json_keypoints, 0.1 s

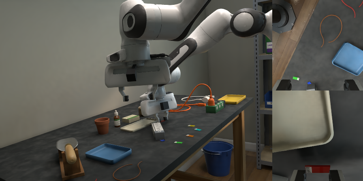R 696 -335 28, -19 9 -98, -42 -91 0, 30. L 551 90 227, -4 10 -99, 93 38 0, 69. Camera 152 728 361, 53 -83 -15, -85 -52 -9
{"right": {"points": [718.2, -345.1, 145.1, 705.9, -312.3, 27.6, 685.3, -357.3, 27.7]}, "left": {"points": [556.1, 78.4, 346.7, 592.7, 107.1, 227.5, 510.3, 73.4, 227.4]}}

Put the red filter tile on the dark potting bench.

{"right": {"points": [709.1, -320.4, 174.1, 698.1, -288.3, 56.6, 676.2, -329.3, 56.7]}, "left": {"points": [549.5, 81.6, 341.5, 587.3, 107.0, 223.0, 507.2, 85.1, 221.8]}}
